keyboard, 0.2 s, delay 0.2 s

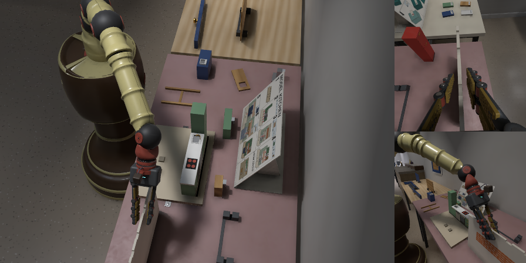R -211 1292 637, -12 78 -62, -98 0 18, 30. Base. Camera 1511, -2 79 61, 100 2 0

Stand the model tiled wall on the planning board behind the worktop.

> f1 s1 x13
